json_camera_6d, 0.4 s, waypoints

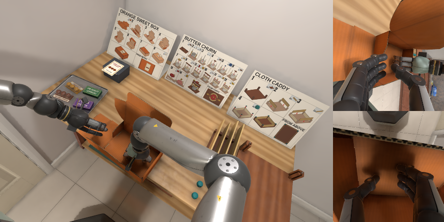R -133 216 828, -19 50 84, -92 -40 4, 40, tips 0 -30 145, 23 27 147, 0 28 146, -23 28 147. L -282 79 783, 65 43 62, 72 -10 -69, 9, tips 0 14 145, 23 -12 146, 0 -13 147, -23 -12 146. Base. Camera 828, 19 -58 -79
{"right": {"position": [-0.133, 0.216, 0.828], "rotation": [-0.355, 0.765, -0.536, -0.916, -0.400, 0.037], "gripper": 0.040, "thumb": [0.000, -0.030, 0.145], "index": [0.023, 0.027, 0.147], "middle": [0.000, 0.028, 0.146], "ring": [-0.023, 0.028, 0.147]}, "left": {"position": [-0.282, 0.079, 0.783], "rotation": [0.238, -0.895, 0.377, 0.721, -0.097, -0.686], "gripper": 0.009, "thumb": [0.000, 0.014, 0.145], "index": [0.023, -0.012, 0.146], "middle": [0.000, -0.013, 0.147], "ring": [-0.023, -0.012, 0.146]}, "base": [0.000, 0.000, 0.000]}

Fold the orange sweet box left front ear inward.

{"right": {"position": [-0.134, 0.223, 0.835], "rotation": [-0.352, 0.768, -0.535, -0.917, -0.398, 0.033], "gripper": 0.043, "thumb": [0.000, -0.033, 0.147], "index": [0.023, 0.031, 0.148], "middle": [0.000, 0.028, 0.147], "ring": [-0.023, 0.028, 0.147]}, "left": {"position": [-0.357, 0.103, 0.756], "rotation": [0.479, -0.753, 0.451, 0.628, -0.066, -0.776], "gripper": 0.021, "thumb": [0.000, 0.020, 0.145], "index": [0.023, -0.018, 0.147], "middle": [0.000, -0.018, 0.147], "ring": [-0.023, -0.018, 0.147]}, "base": [0.000, 0.000, 0.000]}
